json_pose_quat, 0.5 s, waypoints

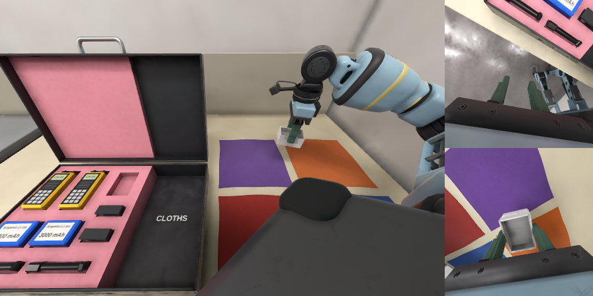R 360 -485 130, 1 -1 -100, 56 -83 1, 53. L 379 288 165, 1 0 -100, -42 -91 0, 40. Base. Head -40 42. Camera 201 -54 426, 57 -48 -67, -64 -77 0
{"right": {"position": [0.360, -0.485, 0.130], "rotation": [0.005, 0.956, 0.293, 0.002], "gripper": 0.053}, "left": {"position": [0.379, 0.288, 0.165], "rotation": [0.000, -0.977, 0.215, -0.004], "gripper": 0.040}, "base": [0.000, 0.000, 0.000], "head": [-0.698, 0.734]}

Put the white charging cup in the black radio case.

{"right": {"position": [0.377, -0.286, 0.137], "rotation": [-0.003, 0.999, 0.041, 0.002], "gripper": 0.049}, "head": [-0.695, 0.734]}
